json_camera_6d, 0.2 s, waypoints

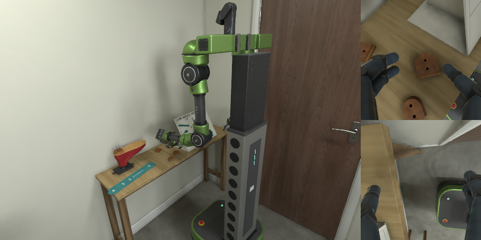R 491 120 1875, 6 87 50, 72 31 -62, 126, tips 0 -75 146, 12 74 147, -12 74 147. L -48 220 1557, 7 45 89, 98 14 -15, 68, tips 0 43 146, 12 -42 146, -12 -42 147. Base. Camera 830, -6 -93 -36
{"right": {"position": [0.491, 0.120, 1.875], "rotation": [0.690, -0.394, 0.607, 0.722, 0.308, -0.620], "gripper": 0.126, "thumb": [0.000, -0.075, 0.146], "index": [0.012, 0.074, 0.147], "middle": [-0.012, 0.074, 0.147]}, "left": {"position": [-0.048, 0.220, 1.557], "rotation": [0.196, -0.879, 0.434, 0.978, 0.143, -0.152], "gripper": 0.068, "thumb": [0.000, 0.043, 0.146], "index": [0.012, -0.042, 0.146], "middle": [-0.012, -0.042, 0.147]}, "base": [0.000, 0.000, 0.000]}

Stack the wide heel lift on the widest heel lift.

{"right": {"position": [0.491, 0.120, 1.875], "rotation": [0.690, -0.395, 0.607, 0.722, 0.309, -0.619], "gripper": 0.126, "thumb": [0.000, -0.075, 0.146], "index": [0.012, 0.074, 0.147], "middle": [-0.012, 0.074, 0.147]}, "left": {"position": [-0.038, 0.226, 1.560], "rotation": [0.277, -0.875, 0.398, 0.946, 0.177, -0.270], "gripper": 0.069, "thumb": [0.000, 0.044, 0.146], "index": [0.012, -0.042, 0.146], "middle": [-0.012, -0.042, 0.147]}, "base": [0.000, 0.000, 0.000]}
